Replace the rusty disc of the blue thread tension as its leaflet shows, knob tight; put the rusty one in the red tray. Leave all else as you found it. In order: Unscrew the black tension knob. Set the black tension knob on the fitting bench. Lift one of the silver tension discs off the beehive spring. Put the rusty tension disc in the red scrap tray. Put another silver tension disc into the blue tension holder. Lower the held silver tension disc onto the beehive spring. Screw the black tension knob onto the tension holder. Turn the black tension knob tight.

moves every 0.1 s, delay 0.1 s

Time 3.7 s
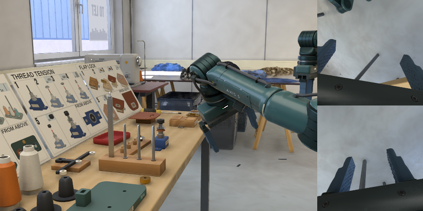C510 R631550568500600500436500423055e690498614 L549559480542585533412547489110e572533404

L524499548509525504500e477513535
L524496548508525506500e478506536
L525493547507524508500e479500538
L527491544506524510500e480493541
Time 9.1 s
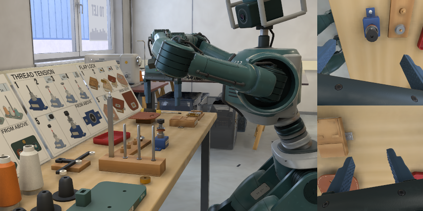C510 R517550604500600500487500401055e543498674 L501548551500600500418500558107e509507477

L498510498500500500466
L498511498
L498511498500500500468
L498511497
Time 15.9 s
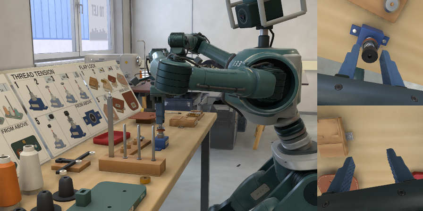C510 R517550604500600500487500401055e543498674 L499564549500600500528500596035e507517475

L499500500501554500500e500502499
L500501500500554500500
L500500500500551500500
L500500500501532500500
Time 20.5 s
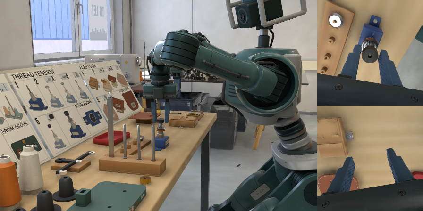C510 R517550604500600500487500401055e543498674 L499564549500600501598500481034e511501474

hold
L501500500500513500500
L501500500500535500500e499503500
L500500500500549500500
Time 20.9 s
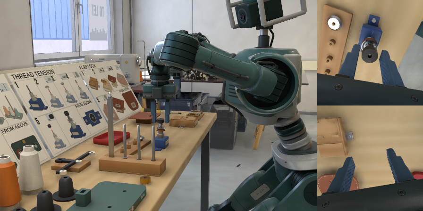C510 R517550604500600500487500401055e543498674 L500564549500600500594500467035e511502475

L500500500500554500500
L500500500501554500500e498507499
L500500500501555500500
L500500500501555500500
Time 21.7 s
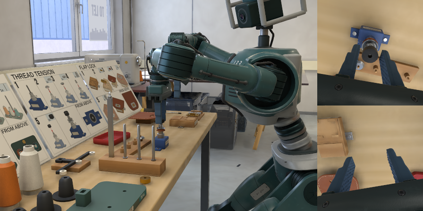C510 R517550604500600500487500401055e543498674 L499563549500600500460500408035e509508474

L500500500500555500500e498507500
L500500500500555500500
L500500500501555500500e499505500
L500501500501556500500
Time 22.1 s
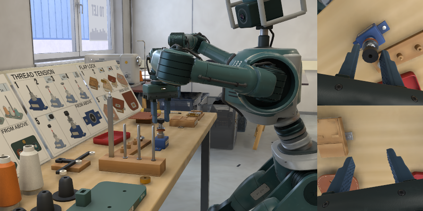C510 R517550604500600500487500401055e543498674 L500563549500600500405500468035e509511474

L500500500501555500500
L500500500500555500500e499504500
L500500500500555501500
L500500500501555501500
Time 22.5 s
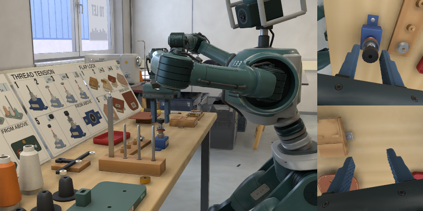C510 R517550604500600500487500401055e543498674 L500563549500600500413500549035e508514474

L500500500501554500500
L500500500500555500500e499504500
L500500500500555500500
L500500500501555500500
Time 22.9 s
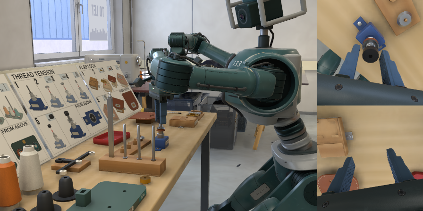C510 R517550604500600500487500401055e543498674 L500563549500600500477500597035e508517474

L500500500501555500500e500503499
L500500500500554500500
L500500500500555500500
L500501500501555500500
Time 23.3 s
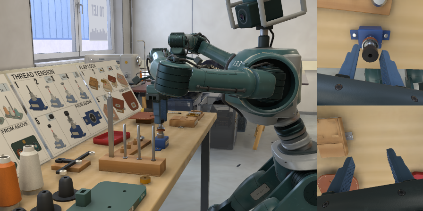C510 R517550604500600500487500401055e543498674 L500563549500600500557500582035e507518475

L500500500501554500500e500503499
L500500500501542500500
L500500500500520500500
hold
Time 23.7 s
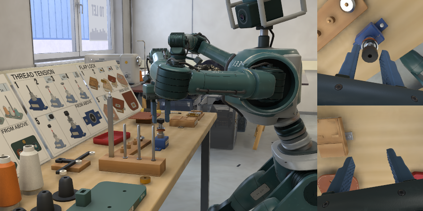C510 R517550604500600500487500401055e543498674 L500564549500600500596500527035e507520475

L500500500500500500500
hold
L500500500500500500466
hold
hold
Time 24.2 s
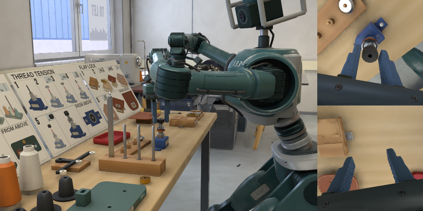C510 R517550604500600500487500401055e543498674 L500564549500600500597500526027e507521475

hold
L500500500500487500500
L500500500500465500500
L500500500500451500500
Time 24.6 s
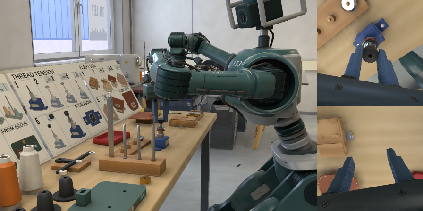C510 R517550604500600500487500401055e543498674 L500564549500600500591500541024e507520475

L500500500499446500500e501492499
L500500500499445500500
L500500500499446500500
L500500500499446500500
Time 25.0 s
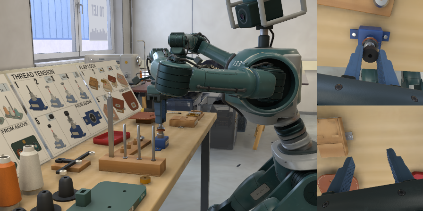C510 R517550604500600500487500401055e543498674 L500563549500600501533499594024e507518474

L500500500499445499500e501493500
L500500500499444499500
L500500500498445499500
L500500499498446499500
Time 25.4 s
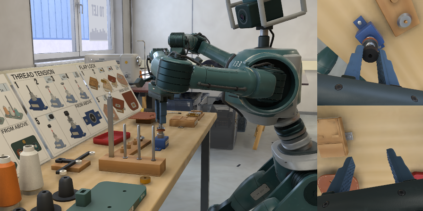C510 R517550604500600500487500401055e543498674 L500563549500600501452499588024e508516474

L500500499499446499500e501493501
L500500499499446499500
L500500499499445499500
L500500499499445499500
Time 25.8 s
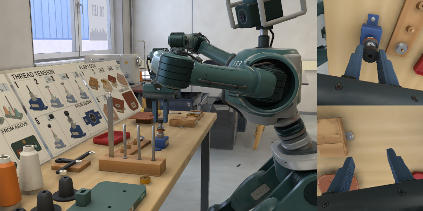C510 R517550604500600500487500401055e543498674 L499563549499600501403499525024e508514474

L500500499499445498500e501492502
L501500499499446498500
L501500499499446499500
L501500499499445499500e502492500
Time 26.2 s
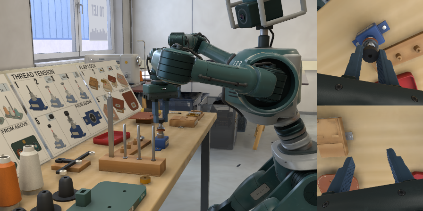C510 R517550604500600500487500401055e543498674 L499563549499600500416500445024e509511474

L501500499499444499500
L501500500499445499500
L501500500499445499500
L501500500499445499500e502491501
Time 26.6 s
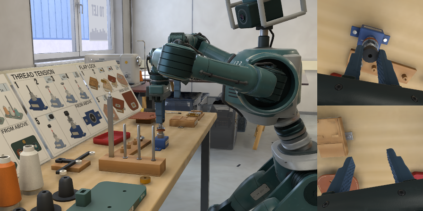C510 R517550604500600500487500401055e543498674 L499563549500600500485500401024e509508474

L501500500499446499500
L501500500499446499500
L501500500499445499500
L501500500499446499500e502489503
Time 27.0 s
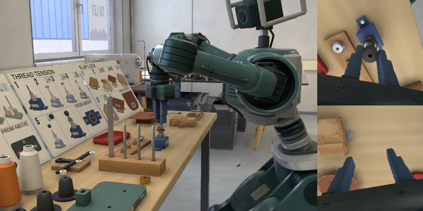C510 R517550604500600500487500401055e543498674 L499563549500600501563501422024e510505474

L501500500499449499500
L501500500499461499500
L501500501499479499500
L501500501499492499511
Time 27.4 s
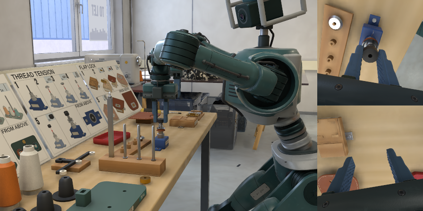C510 R517550604500600500487500401055e543498674 L499563549499600500597501477024e511501474

L501500501500498499500
hold
hold
L499500499500512500500
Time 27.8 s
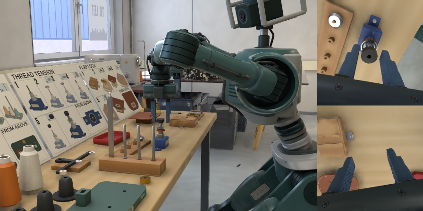C510 R517550604500600500487500401055e543498674 L500563549500600500598500481035e511501475

L500500500500534500500
L500500500501550500500e499505499
L500500500501555500500
L500500500500554500500
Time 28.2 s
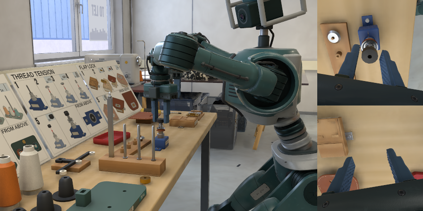C510 R517550604500600500487500401055e543498674 L500563549500600500574500433035e511503475

L500500500500555500500
L500500500501555500500
L500500500501554500500e499506499
L499500500501555500500
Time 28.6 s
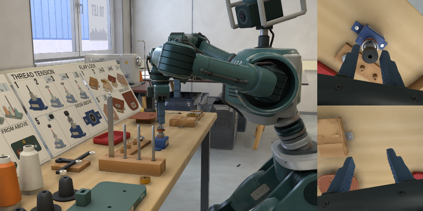C510 R517550604500600500487500401055e543498674 L500563549500600500499500400035e510507474

L499500500500554500500
L500500499500555500500e498506500
L501500500501555500500
L500500500501555500500
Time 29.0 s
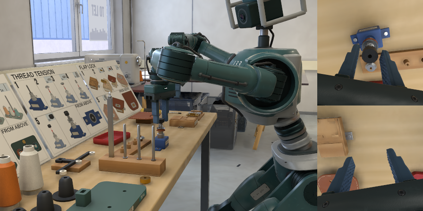C510 R517550604500600500487500401055e543498674 L500563549500600500426500433035e509510474

L500500500500555500500e499504499
L500500500501555500500
L500500500501555500500
L500501500501554501500
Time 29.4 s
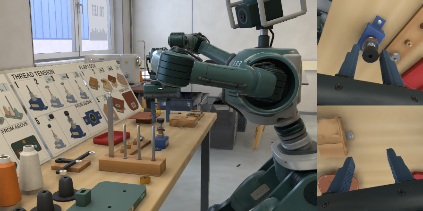C510 R517550604500600500487500401055e543498674 L500563549501600500400501510035e508513474

L500500500501555501500e499504502
L500500500500555500500
L500500500500555500500
L500500500501555500500e499505501
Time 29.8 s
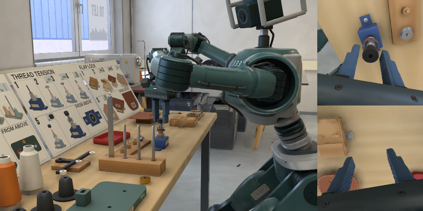C510 R517550604500600500487500401055e543498674 L500563549500600500441500581035e508515474

L500500500501554500500
L500500500501555500500
L500500500500555500500e499503501
L500500500501554501500
